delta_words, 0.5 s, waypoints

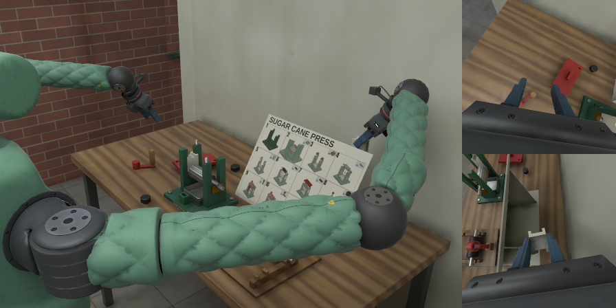R 389 529 1220, -43 81 40, 67 -1 74, 30. L -299 578 1568, 36 82 44, 77 1 -64, 50. Base. Camera 784, 0 42 91, 100 0 0

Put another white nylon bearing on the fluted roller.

R left 85 up 135 away 6 ccw 25 close 30 L away 1 B500500500
